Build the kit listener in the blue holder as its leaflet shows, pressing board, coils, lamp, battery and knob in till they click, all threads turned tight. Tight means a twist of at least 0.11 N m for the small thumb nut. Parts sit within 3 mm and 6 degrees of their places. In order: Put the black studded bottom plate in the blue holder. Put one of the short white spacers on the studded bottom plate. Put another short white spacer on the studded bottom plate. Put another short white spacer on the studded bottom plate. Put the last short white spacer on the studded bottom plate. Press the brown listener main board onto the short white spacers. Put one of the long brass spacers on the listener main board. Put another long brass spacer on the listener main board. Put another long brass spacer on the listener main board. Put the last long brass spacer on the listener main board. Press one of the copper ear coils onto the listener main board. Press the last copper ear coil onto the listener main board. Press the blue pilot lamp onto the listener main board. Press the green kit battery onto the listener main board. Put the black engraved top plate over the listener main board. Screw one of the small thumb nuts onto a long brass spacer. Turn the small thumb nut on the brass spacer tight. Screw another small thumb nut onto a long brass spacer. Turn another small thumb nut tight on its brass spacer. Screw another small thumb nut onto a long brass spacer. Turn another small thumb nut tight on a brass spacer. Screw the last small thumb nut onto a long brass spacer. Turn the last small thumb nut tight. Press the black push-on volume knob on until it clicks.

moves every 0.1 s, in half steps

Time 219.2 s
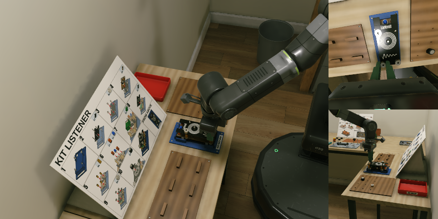C551 R521735410500600500546500589014e597624420

R502498501500620500500
R502498501500620500500
R502498501500618500500
R502498501500618500500
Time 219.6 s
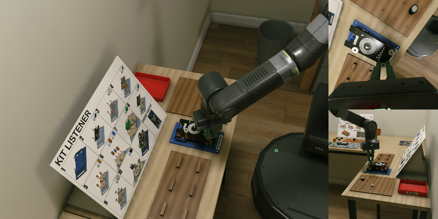C551 R521735410500600500598500519014e597624420

R504498502500618500500
R504498502500620500500
R504498502500620500500
R504498502500618500500
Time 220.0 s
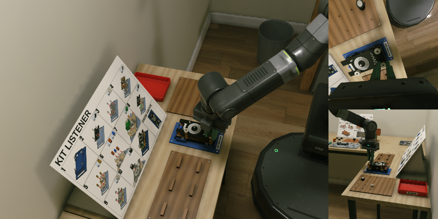C551 R521735410500600500576500435014e598624420

R504498502500618500500
R504498502500620500500
R504498502500620500500
R504498500500618500500
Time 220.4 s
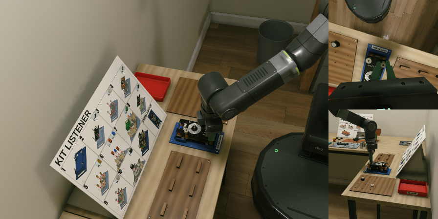C551 R521735410499600500496500400014e598624420

R504498500500618500500
R504498500498618499500
R504498500498618499500
R504498500500620500500
